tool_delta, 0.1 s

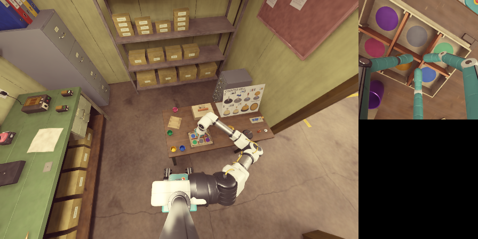R 179 1073 392, 0 100 0, -98 0 -19, 21, tips 0 -17 199, 15 8 199, -15 8 199. Base. Camera 1940, 0 88 47, 100 0 0

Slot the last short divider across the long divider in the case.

R503505487500500499523t500488501i513507501m487508501 B500500500
